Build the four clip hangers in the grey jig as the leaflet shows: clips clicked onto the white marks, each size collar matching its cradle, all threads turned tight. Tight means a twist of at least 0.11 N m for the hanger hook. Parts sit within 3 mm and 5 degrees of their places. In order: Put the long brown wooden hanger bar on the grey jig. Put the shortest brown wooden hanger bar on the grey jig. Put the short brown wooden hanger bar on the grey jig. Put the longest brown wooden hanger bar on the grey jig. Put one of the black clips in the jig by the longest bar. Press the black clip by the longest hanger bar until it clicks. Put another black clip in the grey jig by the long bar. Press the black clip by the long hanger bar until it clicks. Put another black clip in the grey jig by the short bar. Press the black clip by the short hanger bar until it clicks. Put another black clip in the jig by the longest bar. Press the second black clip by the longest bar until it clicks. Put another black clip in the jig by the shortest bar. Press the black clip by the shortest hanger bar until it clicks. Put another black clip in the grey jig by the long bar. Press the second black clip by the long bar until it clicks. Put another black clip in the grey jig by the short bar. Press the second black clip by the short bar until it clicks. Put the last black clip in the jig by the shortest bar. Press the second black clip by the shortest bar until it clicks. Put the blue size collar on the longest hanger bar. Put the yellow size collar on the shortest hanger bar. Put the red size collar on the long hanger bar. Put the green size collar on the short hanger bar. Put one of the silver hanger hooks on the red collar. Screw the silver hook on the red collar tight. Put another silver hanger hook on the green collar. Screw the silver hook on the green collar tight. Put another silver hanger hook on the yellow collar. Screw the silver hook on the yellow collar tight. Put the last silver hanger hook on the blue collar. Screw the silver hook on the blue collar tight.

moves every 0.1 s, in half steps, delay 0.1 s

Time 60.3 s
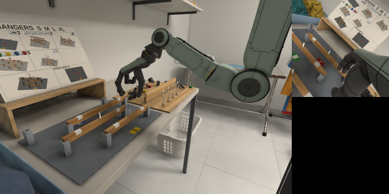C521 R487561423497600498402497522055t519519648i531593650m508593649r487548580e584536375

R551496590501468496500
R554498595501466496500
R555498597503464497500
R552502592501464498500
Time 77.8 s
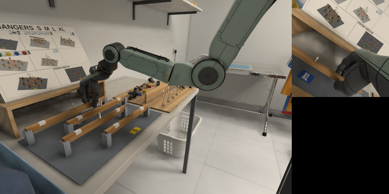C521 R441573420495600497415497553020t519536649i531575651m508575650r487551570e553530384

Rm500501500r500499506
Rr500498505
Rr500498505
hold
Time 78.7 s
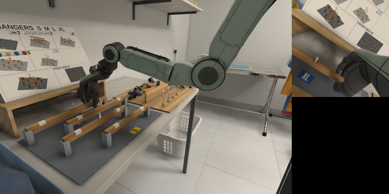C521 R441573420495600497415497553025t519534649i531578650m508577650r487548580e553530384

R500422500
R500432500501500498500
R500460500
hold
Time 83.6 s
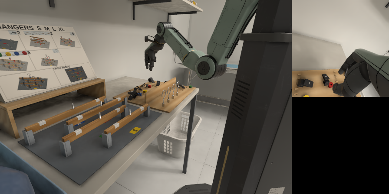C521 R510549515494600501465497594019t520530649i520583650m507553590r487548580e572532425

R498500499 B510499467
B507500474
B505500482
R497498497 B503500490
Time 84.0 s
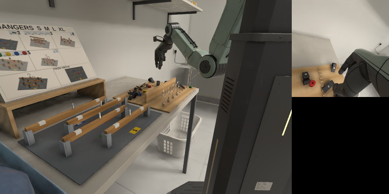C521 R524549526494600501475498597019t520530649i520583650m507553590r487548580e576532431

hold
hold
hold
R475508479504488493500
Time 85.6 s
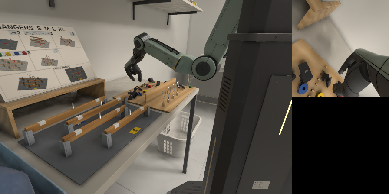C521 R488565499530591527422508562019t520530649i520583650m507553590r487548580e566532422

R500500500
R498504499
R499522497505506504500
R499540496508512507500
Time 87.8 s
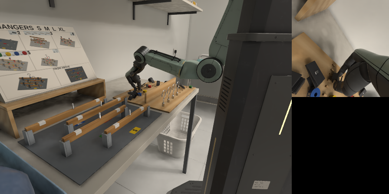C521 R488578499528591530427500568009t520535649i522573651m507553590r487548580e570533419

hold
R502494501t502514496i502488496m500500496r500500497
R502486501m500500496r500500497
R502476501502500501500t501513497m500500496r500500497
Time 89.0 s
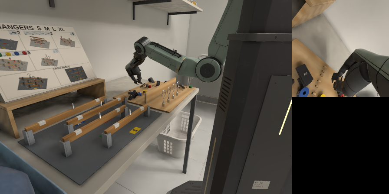C521 R488567499528591531427499568008t520536648i522572650m508554577r487551568e569533419

R495472488
R488444473501504503500
R476428450503512511500
R467428433505522523500
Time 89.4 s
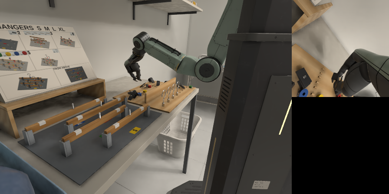C521 R487559495526591531429497570008t520536648i522572650m508554576r487551568e568532419

R464450423507532532500
R466474422505538537500
R467490425504542541500
R467496426502542540500
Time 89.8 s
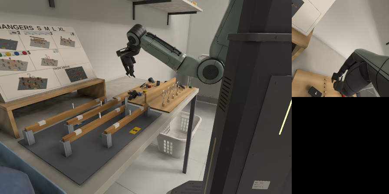C521 R478550478510595531452478585008t520536648i522572650m508554576r487551568e567533414

R467500426500540540500
R467500426497542541500
R467500425495542542500
R465500424490542543500
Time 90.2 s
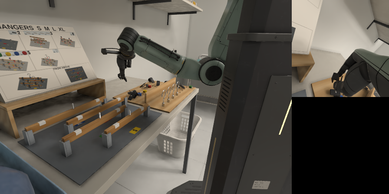C521 R470549462489595531490468594008t520536648i522572650m508554576r487551568e565533409

R464502421488544544500
R464502421484544543500
R464502421482542543500
R463506419478540541500
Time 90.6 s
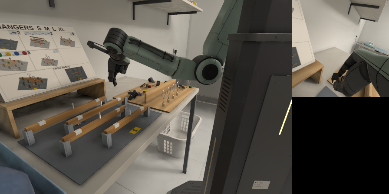C521 R461550445468590530531480593008t520536648i522572650m508554576r487551568e558531404

R463512419479538539500
R465534426483524526500
R469558440490510512500
R482566465
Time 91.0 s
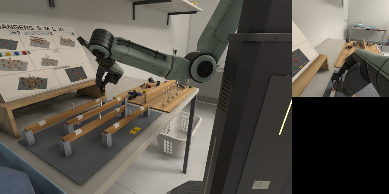C521 R453555428453583529554501584008t520536648i522572650m508554576r487551568e550527399

R494556487497500501500t503513496r500501499
R503534499
R502512501
hold
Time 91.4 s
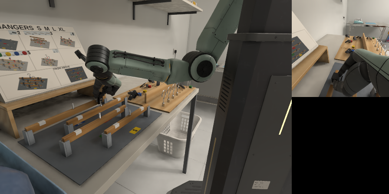C521 R451565425452583529555502584008t521536648i522572650m508554576r487552567e549526397

hold
R495502503500496500500
R492504504503494499500
R492506504504496499500
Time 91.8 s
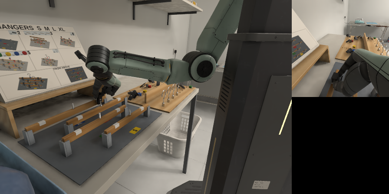C521 R450565425452583528553502585008t521536648i522572650m508554576r487552567e549527397

R492508504504496501500
R495512503
R499514502
R500508500
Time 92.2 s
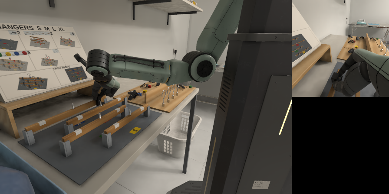C521 R449568426451582529551500586008t521536648i522572650m508554576r487552567e549527397

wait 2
Rt500510498i501491498
R498502499502500501500t500503499i500497499
Rt500499500i500501500
hold
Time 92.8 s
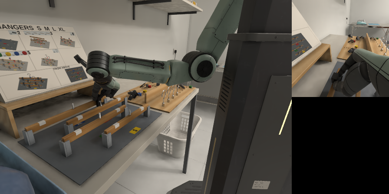C521 R449568425451582529551500586009t521535648i522572650m508554576r487552567e549526397

Ri500501500
Rt501500500i500501500
Rt500498500i499504500
Rt500497500i499505500
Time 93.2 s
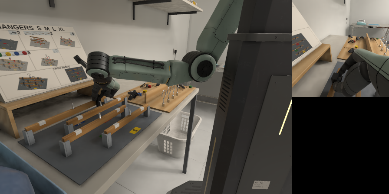C521 R449568425451582530551499586011t521534648i522573650m508554576r487552567e549526397

Rt500497500i499505500
R499500502i500503500
R499482502t500495500i499508500m500500502r500499503
R499458502t499494500i499510500m500498508r500497507
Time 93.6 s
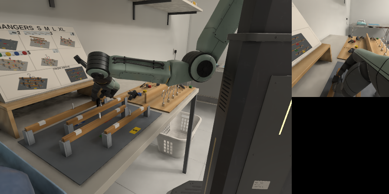C521 R449568425451582530551500586015t521531648i521577650m508554576r487552567e549526397

R499454504499496491500t499497500i499505500m500498509r500497508
R497466510497490482500t499501500i499500500m500499509r500498508
R494482513497484476500t499503500i500498500
R491492516496480473500i500498500r500500503
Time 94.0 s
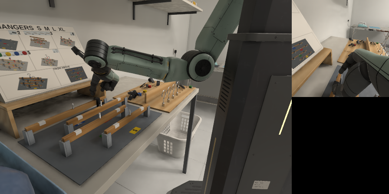C521 R449560426455585527548497588022t520527648i520584650m508552586r487548576e547526398

R491496516496478473500m499500502r500500502
R493498517494478473500
R495498517494480473500
R493498517491478474500
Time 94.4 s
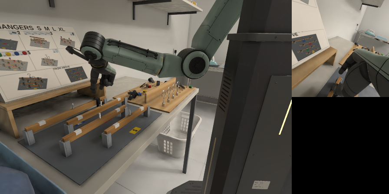C521 R448559430470594517532493595019t520529648i520583650m508552589r487548579e543524400

R493498517491478474500
R493498517491478476500
R493498517489478475500
R493502517488478477500
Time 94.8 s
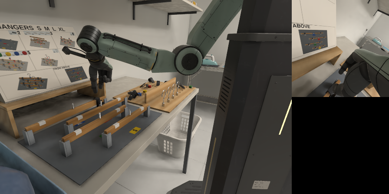C521 R447559433488599507514494599019t520529648i520583650m508552589r487548580e538521403

R493512510492484485500
R498528506496492492500
R499532502499496497500
R500532500
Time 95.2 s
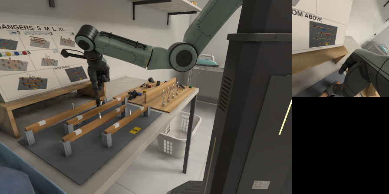C521 R446562435500600500502500600019t520529648i520583650m508552589r487548580e535519405

R500528500
R503524499
R504524499
R504524501t500499501
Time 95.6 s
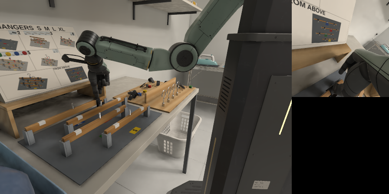C521 R446566435499600500501500600018t519531648i520583650m508552589r487548580e535519405

hold
Rt500498501
R504522501t500497502
R504504501
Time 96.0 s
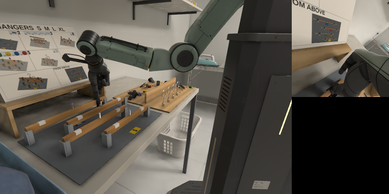C521 R446566435499600498501502600017t519531648i520583650m508552589r487548580e535520405

R505480504503502497500
R516464522504504501500t500497501
R534456544506508506500t500500499
R554474568506512508500t500501499
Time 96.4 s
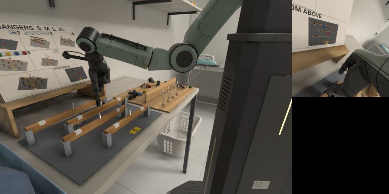C521 R446564436500600499502501600020t519528650i520583650m508552589r487548580e536520406

R565492586507514511500
R569504593506516513500t500501500
R569506593506516513500
R569504593506516513500
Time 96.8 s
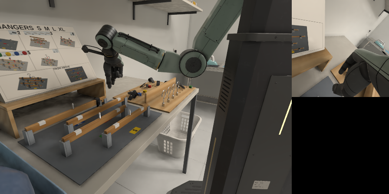C521 R458559452492600504511497599020t519529649i520583650m508552589r487548580e548526411

R571504592505516512500
R571504592504516514500
R569506593506516514500
R569506593506516514500
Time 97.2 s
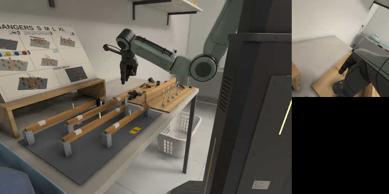C521 R475560475482598508524496597019t520530649i520583650m508552589r487548580e561531415

R569504593504516514500
R570504591504516514500
R571504592504516514500
R570504591504516514500
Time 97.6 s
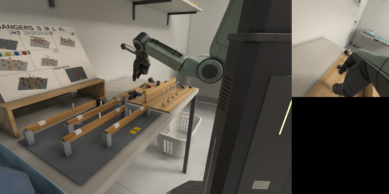C521 R490561496472595513536497593019t520530649i520583650m508552589r487548580e571533417

R566506588504514514500
R550516568503512509500
R530526543502508507500
R514522521503504503500
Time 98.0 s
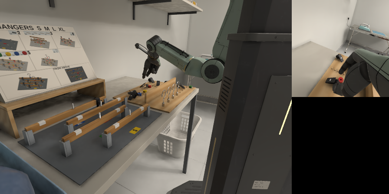C521 R504563514465592518545500589019t520530649i520583650m508552589r487548580e576534419

hold
hold
hold
hold
